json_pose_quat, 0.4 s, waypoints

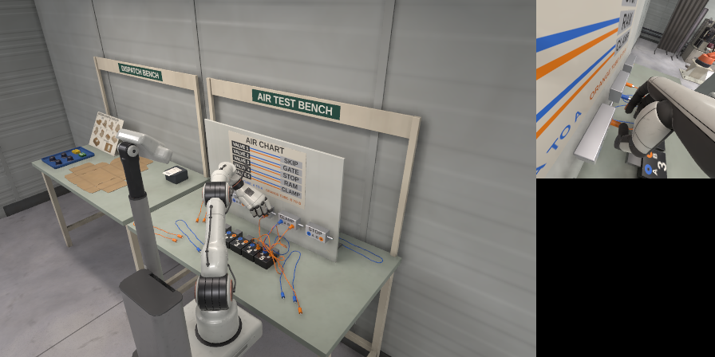R 674 310 1019, 34 -2 -94, -5 -100 0, 14, tips 25 42 155, 24 92 156, 9 62 105, -14 57 94, -31 56 85. Base. Camera -537 -763 2063, 67 57 -46, 64 -77 -2
{"arm": {"position": [0.674, 0.310, 1.019], "rotation": [0.006, 0.984, -0.023, 0.175], "gripper": 0.014, "thumb": [0.025, 0.042, 0.155], "index": [0.024, 0.092, 0.156], "middle": [0.009, 0.062, 0.105], "ring": [-0.014, 0.057, 0.094], "little": [-0.031, 0.056, 0.085]}, "base": [0.000, 0.000, 0.000]}

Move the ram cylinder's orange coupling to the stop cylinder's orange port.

{"arm": {"position": [0.689, 0.310, 0.989], "rotation": [0.006, 0.984, -0.020, 0.175], "thumb": [0.024, 0.042, 0.154], "index": [0.025, 0.092, 0.156], "little": [-0.030, 0.056, 0.084]}}
